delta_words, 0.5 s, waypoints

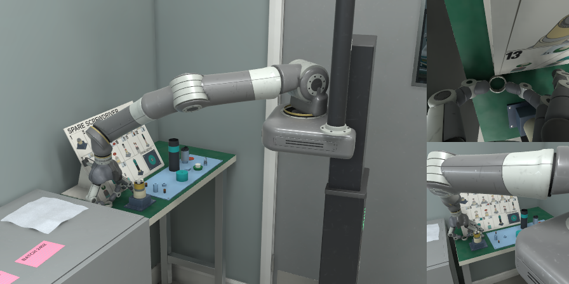R -379 893 1843, -2 99 15, 61 -11 78, 29, tips 0 -28 158, 30 113 166, 0 25 161, -30 114 166. Base. Camera 899, 0 34 94, 100 0 0

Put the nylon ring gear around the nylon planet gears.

R up 3 close 15t500505498i500485510m500491496r500485510 B500500500
